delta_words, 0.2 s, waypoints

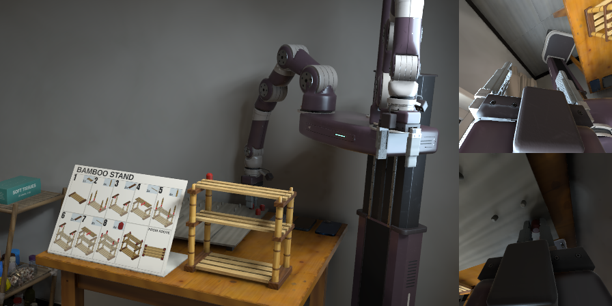R 119 647 2229, 1 100 0, 54 0 84, 20. L 432 269 1396, 0 100 -1, -45 1 89, 94. Base. Camera 695, 1 19 98, 100 -5 0

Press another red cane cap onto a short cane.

R right 1 close 19 B500500500
